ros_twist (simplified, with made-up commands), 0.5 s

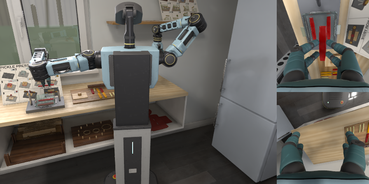R 348 -218 317, 0 0 -100, 0 100 0, 112, tips 19 -66 131, 19 66 131, -19 66 131, -19 -66 131. L 280 585 169, 1 0 -100, 98 22 1, 16, tips 19 15 131, 19 -17 131, -19 -17 130, -19 15 131. Base. Camera -1097 62 656, 92 -9 -38, -10 -100 1

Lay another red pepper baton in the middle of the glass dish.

right_twist: {linear: {x: 0.000, y: 0.000, z: 0.000}, angular: {x: 0.00, y: 0.00, z: 0.00}}
right_gripper: {position: 0.112}
right_thumb: {thumb_x: 0.000, thumb_y: 0.000, thumb_z: 0.000}
right_index: {index_x: 0.000, index_y: 0.000, index_z: 0.000}
right_middle: {middle_x: 0.000, middle_y: 0.000, middle_z: 0.000}
right_ring: {ring_x: 0.000, ring_y: 0.000, ring_z: 0.000}
left_twist: {linear: {x: -0.008, y: 0.013, z: 0.001}, angular: {x: 0.00, y: 0.00, z: 0.04}}
left_gripper: {position: 0.001}
left_thumb: {thumb_x: 0.000, thumb_y: 0.000, thumb_z: 0.000}
left_index: {index_x: 0.000, index_y: 0.000, index_z: 0.000}
left_middle: {middle_x: 0.000, middle_y: 0.000, middle_z: 0.000}
left_ring: {ring_x: 0.000, ring_y: 0.000, ring_z: 0.000}
cmd_vel: {linear: {x: 0.000, y: 0.000}, angular: {z: 0.000}}
